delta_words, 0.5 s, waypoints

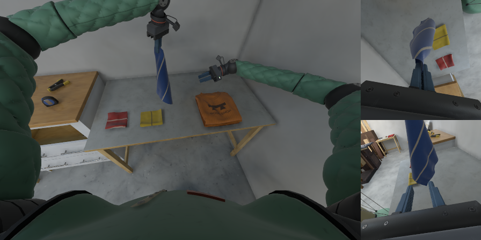R 134 475 695, -93 34 -12, -12 0 99, 34. L -119 288 678, -18 98 10, -51 0 -86, 2. Base. Head 0 53. Camera 1553, 0 80 60, 100 0 0

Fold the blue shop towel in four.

R left 2 near 1 tipaway 0 L left 2 up 1 tipaway 0 open 2 B500500500 E500500
